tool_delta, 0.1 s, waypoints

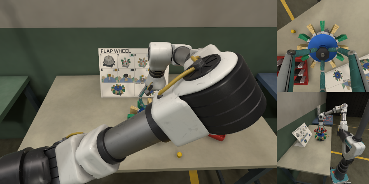R 74 593 508, 0 100 0, -53 0 85, 45, tips 0 -29 199, 24 15 199, -26 14 199. Base. Camera 752, 1 69 72, 100 -1 0

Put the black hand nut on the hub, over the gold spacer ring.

R499500500500500442502t500499500i502501500m499502500 B500501500
